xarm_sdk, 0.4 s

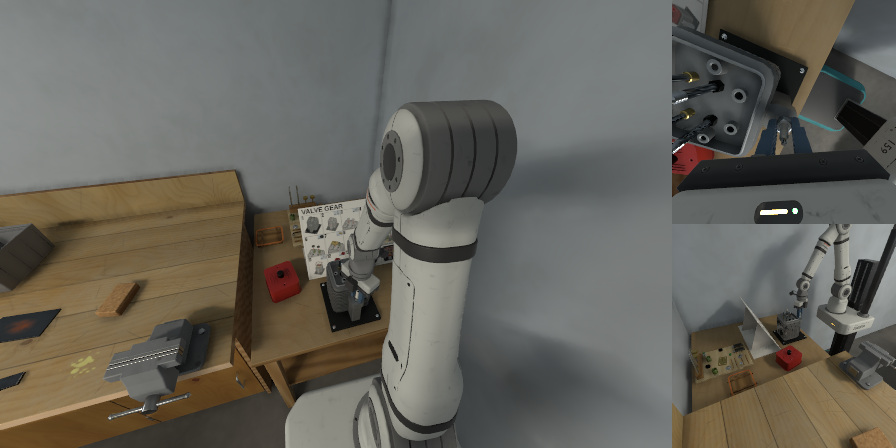R 384 -20 154, 0 0 -100, -87 -49 0, 20. Base. Camera 8 132 785, 75 -16 -64, -21 -98 0
arm.set_servo_cartesian([384.1, -20.4, 154.0, -179.9, -0.2, -60.5])
arm.set_gripper_position(152)
base.move(0.0, 0.0, 0.0)

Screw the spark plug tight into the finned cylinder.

arm.set_servo_cartesian([382.2, -20.0, 154.7, -180.0, 0.1, -109.6])
arm.set_gripper_position(0)
base.move(-0.2, 0.0, 0.0)
